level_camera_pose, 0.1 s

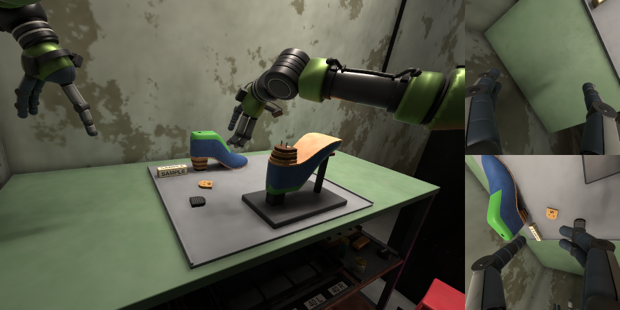R 14 145 602, -38 86 34, 14 42 -90, 52, tips 0 -35 145, 12 35 146, -12 34 146. L -365 114 469, -15 97 21, 98 18 -13, 126, tips 0 75 145, 12 -74 147, -12 -74 147. Base. Camera 342, 3 33 94, 100 -9 0
R504536400462586534514542410052t500500500i500500500m500500500 L409528367485597521598518487126t500500500i500500500m500500500 B500500500

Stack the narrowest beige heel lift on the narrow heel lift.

R494546406472593525504527404052i500499500 L409529367485597520598518487126
